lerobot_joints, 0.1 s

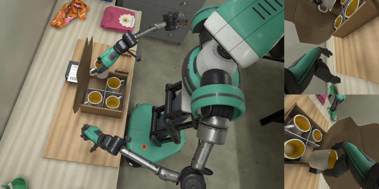R joints 32 38 -48 112 33 -59 -21, 490 -77 234, 45 -20 -87, 40 92 0, 71, tips 15 4 124, 24 89 125, 6 90 125, -10 43 56, -22 41 51. L joints 1 59 -16 106 60 -41 -49, 479 324 184, 42 26 -87, -52 86 1, 86, tips 15 3 124, 23 -97 125, 6 -97 125, -10 -41 66, -21 -39 59. Torso joints 430. Base. Camera 394 569 1242, -12 -45 -88, -98 -11 19
{"right_j1.pos": 31.8, "right_j2.pos": 37.8, "right_j3.pos": -47.8, "right_j4.pos": 112.0, "right_j5.pos": 33.4, "right_j6.pos": -59.5, "right_j7.pos": -21.4, "right_grip.pos": 74, "right_thumb_x.pos": 14.8, "right_thumb_y.pos": 3.5, "right_thumb_z.pos": 124.4, "right_index_x.pos": 23.8, "right_index_y.pos": 89.3, "right_index_z.pos": 125.4, "right_middle_x.pos": 6.4, "right_middle_y.pos": 89.5, "right_middle_z.pos": 125.1, "right_ring_x.pos": -10.0, "right_ring_y.pos": 43.3, "right_ring_z.pos": 55.7, "right_little_x.pos": -21.7, "right_little_y.pos": 41.3, "right_little_z.pos": 51.1, "left_j1.pos": 1.3, "left_j2.pos": 58.9, "left_j3.pos": -15.5, "left_j4.pos": 106.2, "left_j5.pos": 60.2, "left_j6.pos": -41.4, "left_j7.pos": -49.2, "left_grip.pos": 89, "left_thumb_x.pos": 15.3, "left_thumb_y.pos": 3.5, "left_thumb_z.pos": 124.3, "left_index_x.pos": 23.5, "left_index_y.pos": -97.3, "left_index_z.pos": 125.4, "left_middle_x.pos": 6.1, "left_middle_y.pos": -97.4, "left_middle_z.pos": 125.3, "left_ring_x.pos": -10.2, "left_ring_y.pos": -40.7, "left_ring_z.pos": 66.3, "left_little_x.pos": -21.2, "left_little_y.pos": -39.1, "left_little_z.pos": 59.4, "t1.pos": 429.6, "forward.pos": 0.0, "left.pos": 0.0, "turn_left.pos": 0.0}

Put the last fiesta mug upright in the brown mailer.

{"right_j1.pos": 33.0, "right_j2.pos": 33.9, "right_j3.pos": -49.3, "right_j4.pos": 109.6, "right_j5.pos": 30.8, "right_j6.pos": -60.0, "right_j7.pos": -20.6, "right_grip.pos": 58, "right_thumb_x.pos": 17.0, "right_thumb_y.pos": 51.5, "right_thumb_z.pos": 113.6, "right_index_x.pos": 21.6, "right_index_y.pos": 63.0, "right_index_z.pos": 122.3, "right_middle_x.pos": 5.9, "right_middle_y.pos": 65.5, "right_middle_z.pos": 120.1, "right_ring_x.pos": -10.1, "right_ring_y.pos": 43.6, "right_ring_z.pos": 55.5, "right_little_x.pos": -21.0, "right_little_y.pos": 40.5, "right_little_z.pos": 51.9, "left_j1.pos": 1.0, "left_j2.pos": 59.3, "left_j3.pos": -15.2, "left_j4.pos": 106.3, "left_j5.pos": 60.4, "left_j6.pos": -41.3, "left_j7.pos": -49.2, "left_grip.pos": 89, "left_thumb_x.pos": 15.2, "left_thumb_y.pos": 3.9, "left_thumb_z.pos": 124.4, "left_index_x.pos": 23.6, "left_index_y.pos": -97.6, "left_index_z.pos": 125.5, "left_middle_x.pos": 6.1, "left_middle_y.pos": -97.2, "left_middle_z.pos": 125.3, "left_ring_x.pos": -10.3, "left_ring_y.pos": -40.7, "left_ring_z.pos": 65.9, "left_little_x.pos": -21.5, "left_little_y.pos": -39.2, "left_little_z.pos": 58.6, "t1.pos": 429.7, "forward.pos": 0.0, "left.pos": -0.1, "turn_left.pos": 0.0}
